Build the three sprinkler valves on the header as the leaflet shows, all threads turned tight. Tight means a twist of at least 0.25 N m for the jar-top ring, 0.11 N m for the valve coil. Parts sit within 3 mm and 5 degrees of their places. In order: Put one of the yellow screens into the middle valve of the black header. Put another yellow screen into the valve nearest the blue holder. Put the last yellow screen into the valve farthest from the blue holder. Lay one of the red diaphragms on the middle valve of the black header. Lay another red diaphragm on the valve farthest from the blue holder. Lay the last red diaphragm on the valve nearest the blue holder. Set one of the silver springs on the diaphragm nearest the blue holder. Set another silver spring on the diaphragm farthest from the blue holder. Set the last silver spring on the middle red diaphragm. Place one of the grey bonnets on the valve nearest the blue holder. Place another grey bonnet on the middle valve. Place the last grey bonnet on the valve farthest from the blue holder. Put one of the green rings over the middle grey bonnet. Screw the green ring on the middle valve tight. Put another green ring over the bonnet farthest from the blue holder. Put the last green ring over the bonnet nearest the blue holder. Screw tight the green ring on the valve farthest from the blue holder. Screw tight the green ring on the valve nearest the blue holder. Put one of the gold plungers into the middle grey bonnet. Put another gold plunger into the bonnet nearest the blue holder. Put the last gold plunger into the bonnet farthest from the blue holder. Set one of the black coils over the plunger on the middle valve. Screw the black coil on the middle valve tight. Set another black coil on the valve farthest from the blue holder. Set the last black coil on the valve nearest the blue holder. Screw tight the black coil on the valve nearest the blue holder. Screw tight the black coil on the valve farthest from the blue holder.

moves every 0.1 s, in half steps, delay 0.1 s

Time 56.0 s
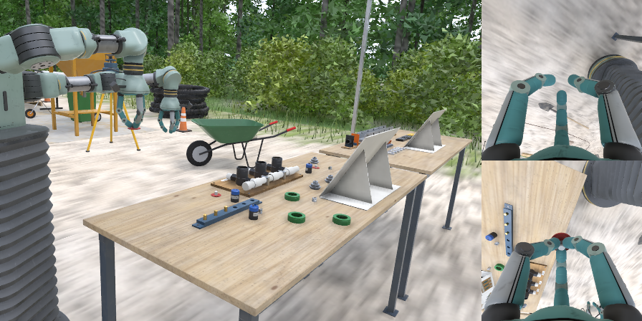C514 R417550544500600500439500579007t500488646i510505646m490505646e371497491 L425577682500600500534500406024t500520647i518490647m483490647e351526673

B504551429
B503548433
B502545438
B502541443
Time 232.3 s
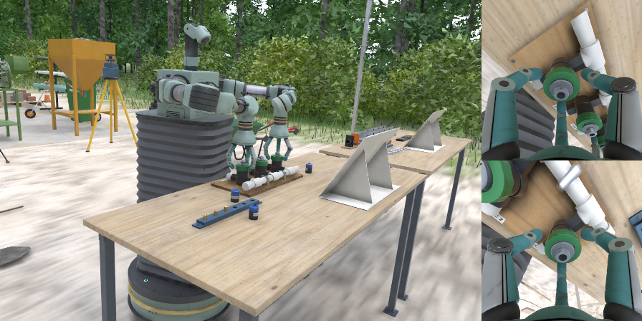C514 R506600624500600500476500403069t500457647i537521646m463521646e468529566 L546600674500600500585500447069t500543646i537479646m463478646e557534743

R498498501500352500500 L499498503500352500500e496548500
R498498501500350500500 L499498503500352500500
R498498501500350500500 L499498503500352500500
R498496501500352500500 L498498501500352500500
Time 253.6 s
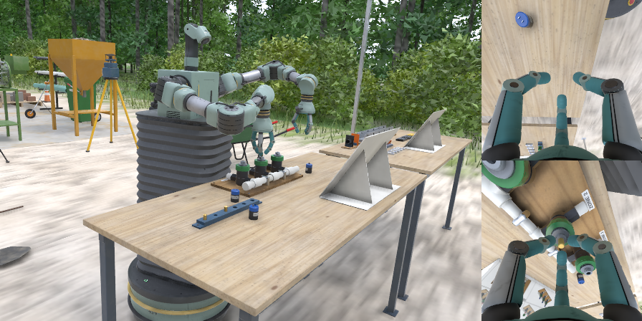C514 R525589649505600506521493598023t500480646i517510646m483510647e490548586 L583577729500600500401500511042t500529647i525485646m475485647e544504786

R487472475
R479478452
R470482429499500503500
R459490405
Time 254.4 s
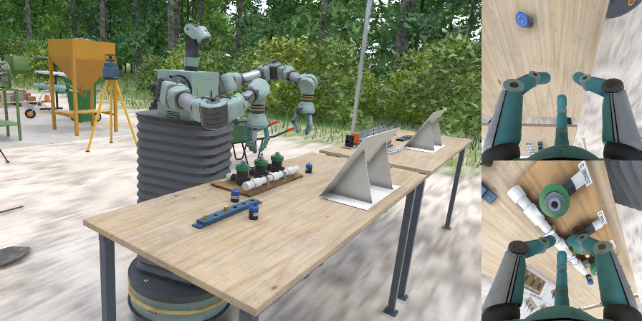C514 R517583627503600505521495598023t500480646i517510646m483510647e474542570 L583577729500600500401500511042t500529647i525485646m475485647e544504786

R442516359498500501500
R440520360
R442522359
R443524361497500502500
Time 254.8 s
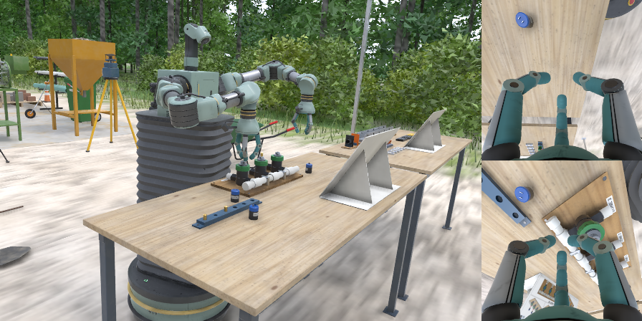C514 R507586603503600504521495598023t500480646i517510646m483510647e450540559 L583577728500600500401500511042t500529647i525485646m475485647e544504786

R443526361
R443530361
R440530360
R442530359497500499500
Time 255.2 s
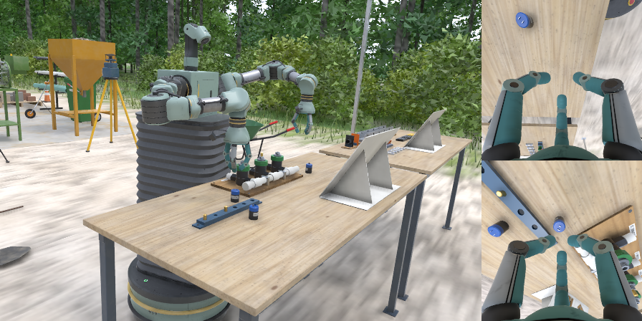C514 R497591578502600503521496598023t500480646i517510646m483510647e429539555 L583577728500600500401500511042t500529647i525485646m475485647e544504786

R443530361
R443532361496500500500
R444532363
R448530377
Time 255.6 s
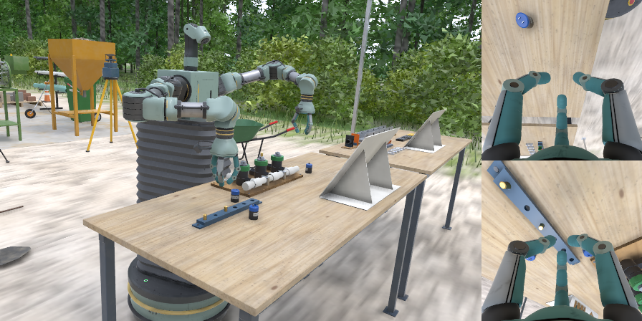C514 R487597553502600503521497598023t500480646i517510646m483510647e415537555 L583577728500600500401500511042t500529647i525485646m475485647e544504786

R455528391
R463524415497500502500
R471524435
R481520458
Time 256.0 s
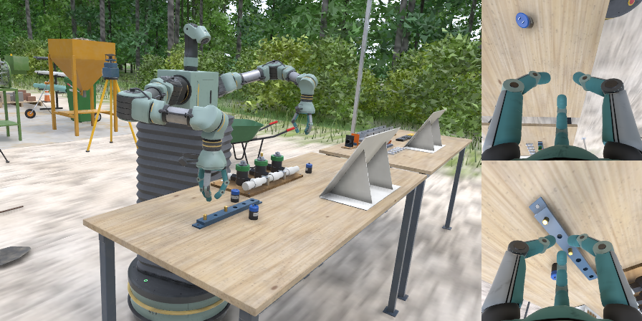C514 R478602533501600502521498598023t500480646i517510646m483510647e411537556 L583577728500600500401500511042t500529647i525485646m475485647e544504786

R487518473
R493514485
R496510493498500501500
hold
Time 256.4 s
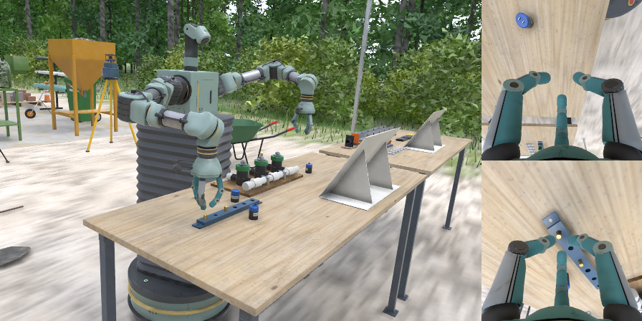C514 R476606526500600501521499598023t500480646i517510646m483510647e412538556 L583577728500600500401500511042t500529647i525485646m475485647e544504786

R498500501
R499498503
hold
hold
hold
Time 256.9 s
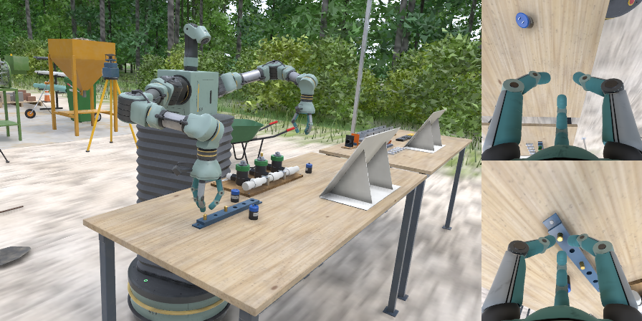C514 R476607526500600500521500598023t500480646i517510646m483510647e412539556 L583577728500600500401500511042t500529647i525485646m475485647e544504786

hold
hold
R500496504
R500494504
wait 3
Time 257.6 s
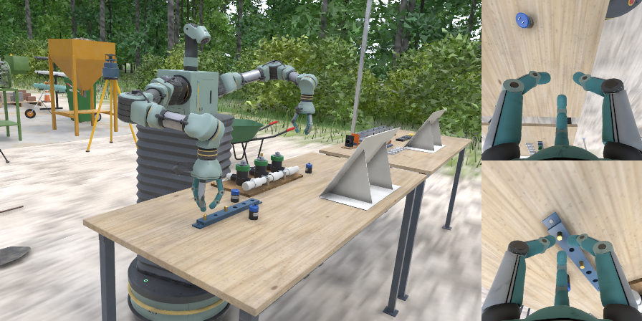C514 R476607526500600500521500598023t500480646i517510646m483510647e412538556 L583577728500600500401500511042t500529647i525485646m475485647e544504786

R498504501
R500512500497500499500
R499522498
R499524498
R499524498
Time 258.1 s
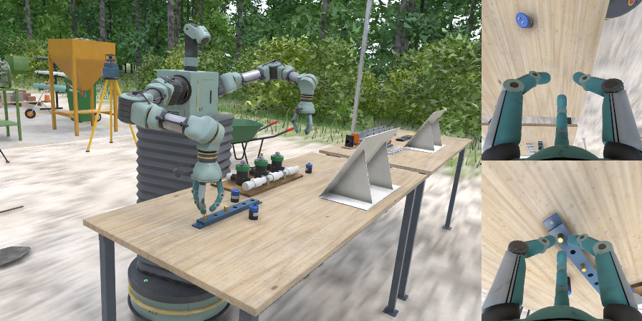C514 R476610526500600499521501598023t500480646i517510646m483510647e413539556 L583577728500600500401500511042t500529647i525485646m475485647e544504786

R500520500t500504500i497498500m504498500
R499516503t500505500i496498500m505497500
R499510503t500505500
R499504503t500505500i496498500m505497500
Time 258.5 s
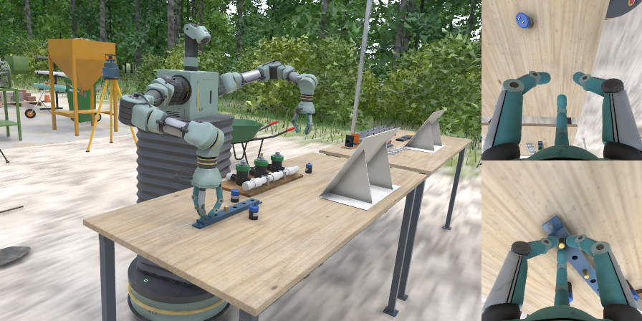C514 R476614526500600499521501598016t500484646i514508646m487508647e413541556 L583577728500600500401500511042t500529647i525485646m475485647e544504786

Rt500505500i496498500
Ri496498500
Rt500504498i495497497m506496496
R498488504t500508495i490494493m512493492
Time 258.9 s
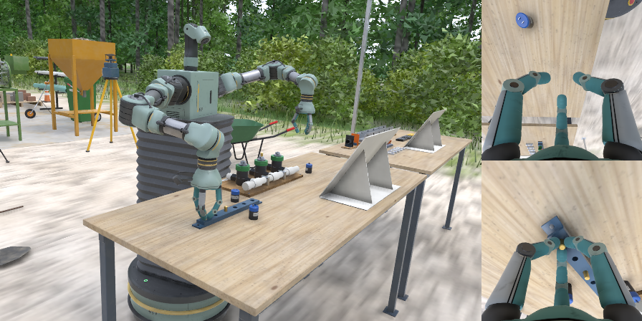C514 R476614526500600499521501598009t500488647i511507647m490506647e414541556 L583577728500600500401500511042t500529647i525485646m475485647e544504786

R498476504t500509494i488493492m513492491
R498458501t500510495i488493493
R499444503t500511494i487492492m514492491
R501440513
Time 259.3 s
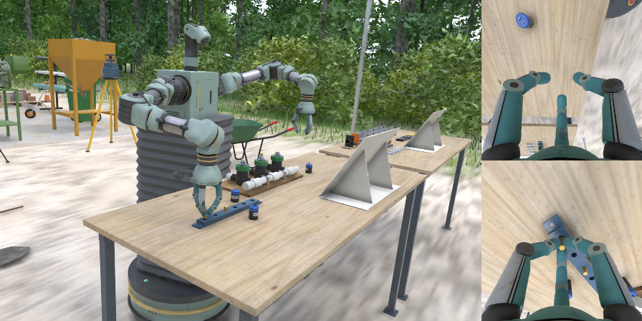C514 R476610526500600499521501598006t500489646i510506645m491505646e413540556 L583577728500600500401500511042t500529647i525485646m475485647e544504786

R505440527i486492491
R512444549
R519448571
R527452594
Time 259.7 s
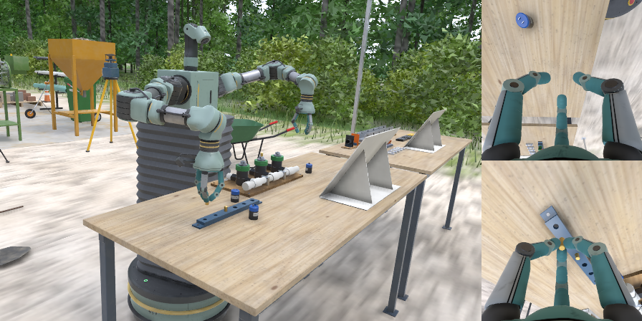C514 R478601531500600499521501598006t500489646i510506645m492505646e411537556 L583577728500600500401500511042t500529647i525485646m475485647e544504786

R532456615
R536460629
R538464639
R539466644
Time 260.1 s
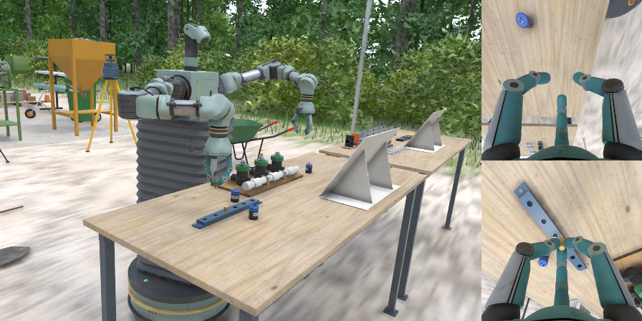C514 R484593550500600499521501598006t500489646i510506645m492505646e412536556 L583577728500600500401500511042t500529647i525485646m475485647e544504786

R539468644e564506497
R539470644e580508499
R539474644e591510502
R539478644e603512506
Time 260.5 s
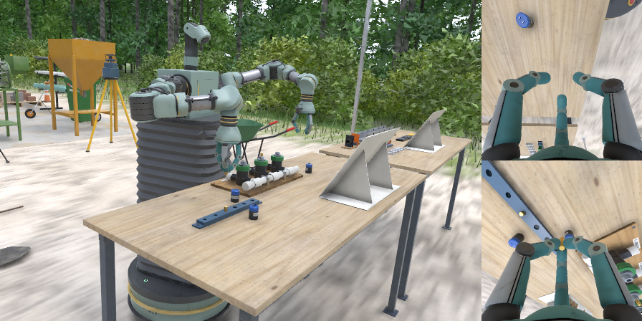C514 R491588575500600499521501598006t500489646i510506645m492505646e422537555 L583577728500600500401500511042t500529647i525485646m475485647e544504786

R539478641
R540480642
R539482641
R535484630
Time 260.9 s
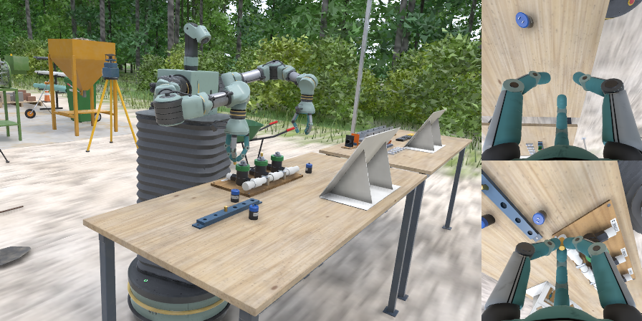C514 R498585600500600499521501598006t500489646i510506645m492505646e441539557 L583577728500600500401500511042t500529647i525485646m475485647e544504786

R530484611
R522488588
R517490568
R510490546
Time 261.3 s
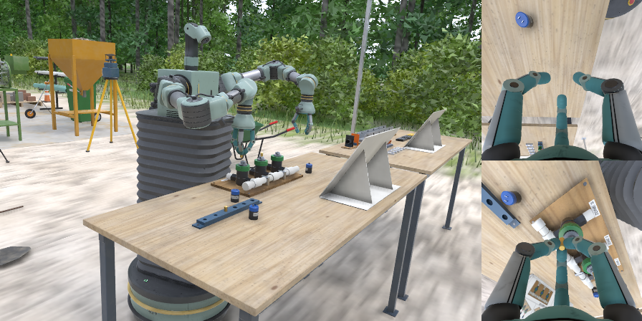C514 R504583618500600499521501598006t500489646i510506645m492505646e462541564 L583577729500600500401500511042t500529647i525485646m475485647e544504786

R505492530
R503492517502500499500
hold
R499496503
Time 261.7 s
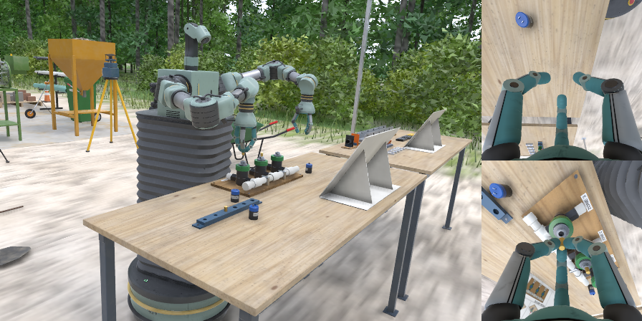C514 R506582624500600499521501598006t500489646i510506645m492505646e469541567 L583577729500600500401500511042t500529647i525485646m475485647e544504786

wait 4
R496498498
hold
Rt500512494i487491492m513492492
hold
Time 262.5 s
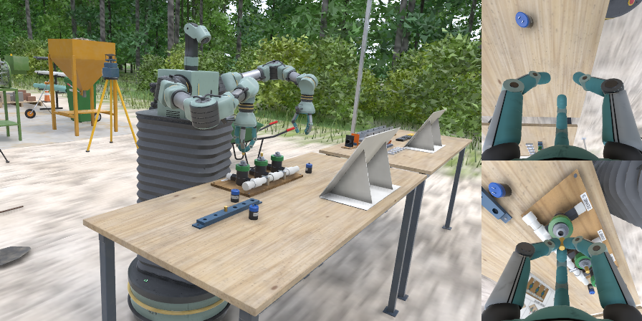C514 R506582624500600500521500598006t500489646i510506645m492505646e469541567 L583577729500600500401500511042t500529647i525485646m475485647e544504786

hold
R497510499
R498520497
R498532497
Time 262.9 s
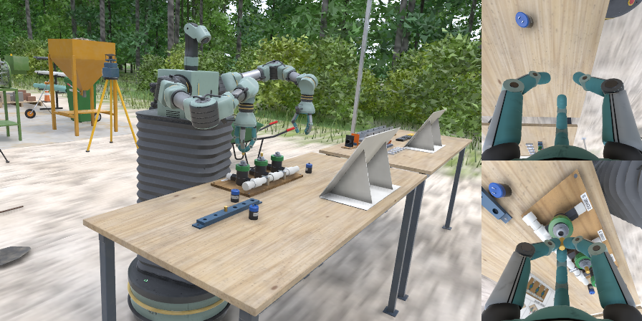C514 R505582624500600500521500598006t500489646i510506645m491505646e468541567 L583577729500600500401500511042t500529647i525485646m475485647e544504786

R498534497
R499530498
R499524498
R497516499
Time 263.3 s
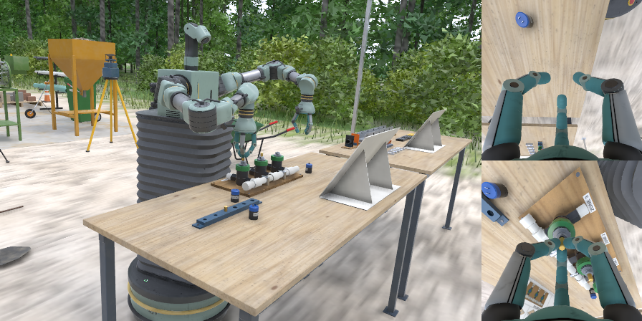C514 R506588623500600500521500598006t500489646i510506645m491505646e467545567 L583577728500600500401500511042t500529647i525485646m475485647e544504786

R497510499
R498504501
hold
hold
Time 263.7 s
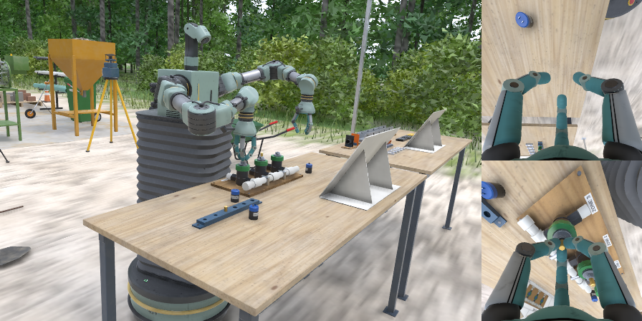C514 R506591623500600500521500598006t500489646i510506645m491505646e466547567 L583577729500600500401500511042t500529647i525485646m475485647e544504786

R497498499
hold
Rt500509495i490493494m510494494
Rt500503498i496498498m503498498
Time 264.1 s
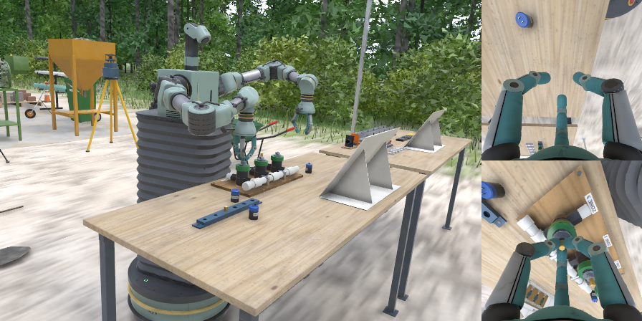C514 R506591623500600500521500598006t500489646i510506645m491505646e466547567 L583577729500600500401500511042t500529647i525485646m475485647e544504786

Rt500499500i501500500m499500500
Rt500498500i502501500m498501500
R497496499t500497500i503501500m498501500
Rt500496500i503502500m497502500
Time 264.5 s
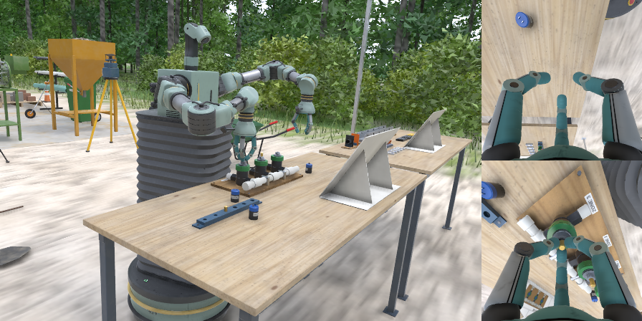C514 R506591623500600500521500598010t500487646i512507646m489506646e466547567 L583577729500600500401500511042t500529647i525485646m475485647e544504786

Rt500495500i504503500m495503500
Rt500496501i503502501m495503501
Rt500497501
R498498501
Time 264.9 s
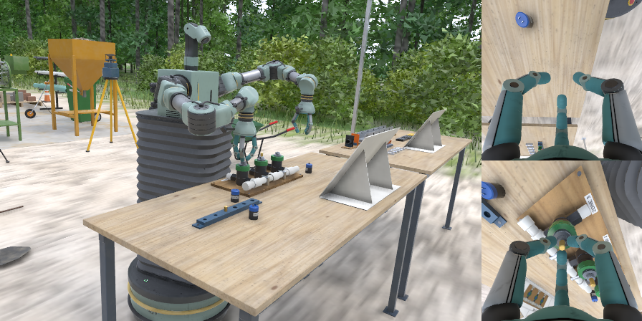C514 R506591623500600500521500598021t500482646i516509646m485509646e466547567 L583577729500600500401500511042t500529647i525485646m475485647e544504786

Rt500499500m499501500
R498494501
R498492501
R497488499
R497484499
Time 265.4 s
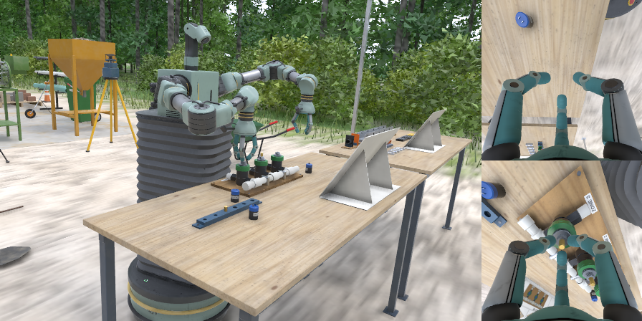C514 R506590623500600500521500598023t500481647i517510647m483510647e467546567 L583577729500600500401500511042t500529647i525485646m475485647e544504786

R497476499
R497470499
R495470489
R493472474
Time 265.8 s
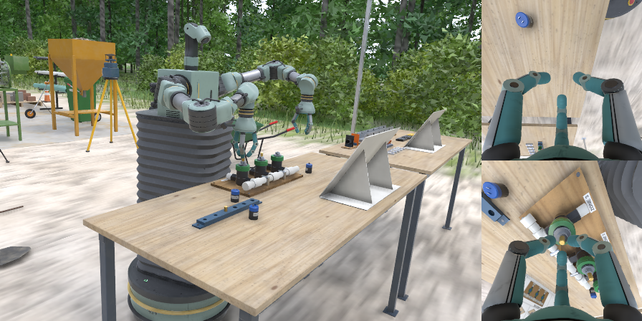C514 R506586623500600500521500598023t500480647i517510647m483510647e467544567 L583577729500600500401500511042t500529647i525485646m475485647e544504786

R490480450
R485490427
R480502401
R476510380
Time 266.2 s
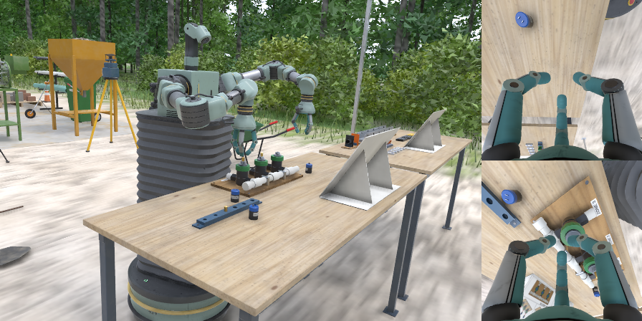C514 R504584614500600500521500598023t500481647i517510647m483510647e461541563 L583577729500600500401500511042t500529647i525485646m475485647e544504786

R474518365
R473524356
R471530353
R470534351
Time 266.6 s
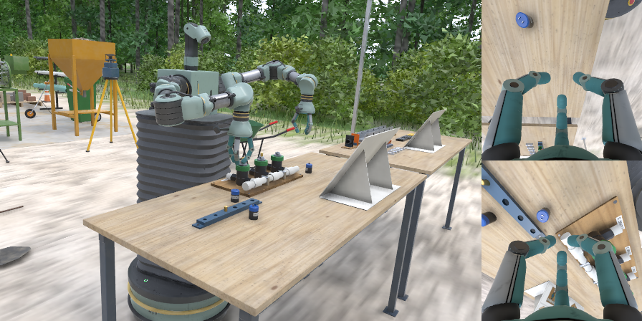C514 R500587590500600500521500598023t500480647i517510647m483510647e441539557 L583577728500600500401500511042t500529647i525485646m475485647e544504786

R470538351
R473540352
R474542365
R477542382
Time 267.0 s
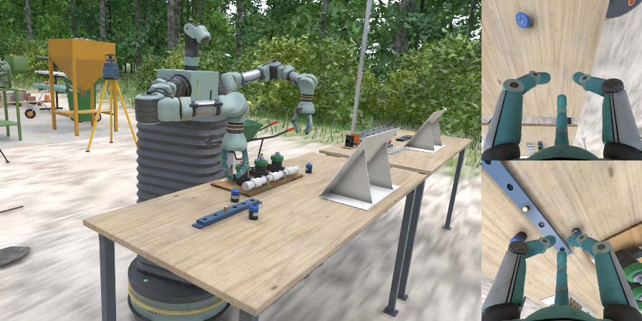C514 R495594564500600500521500598023t500480647i517509647m483510647e426538555 L583577728500600500401500511042t500529647i525485646m475485647e544504786

R480540409498500501500
R487538430
R490534454
R493532471
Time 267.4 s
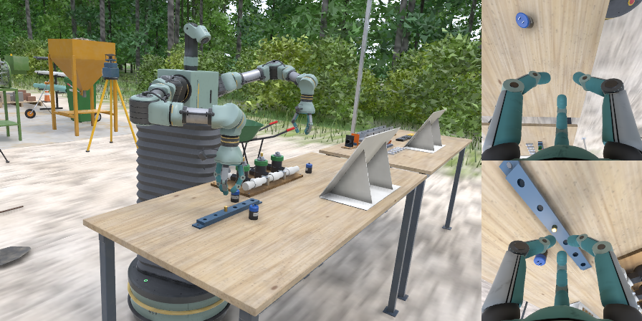C514 R492602548499600500521500598023t500480647i517509647m483510647e422539555 L583577728500600500401500511042t500529647i525485646m475485647e544504786

R495526484
R497520492
R499510498
hold
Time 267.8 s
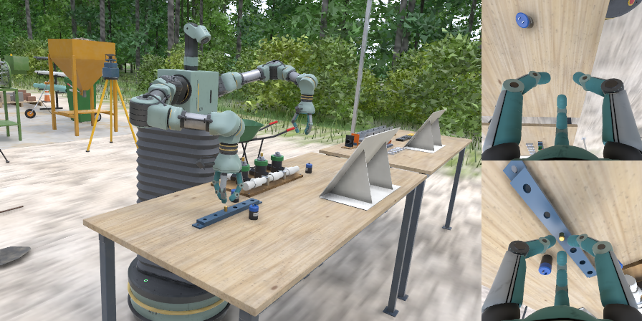C514 R491607545499600500521500598023t500480647i517509647m483510647e422541556 L583577728500600500401500511042t500529647i525485646m475485647e544504786

hold
R499498503
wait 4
R499496503
hold
hold
R499502503
R500510504
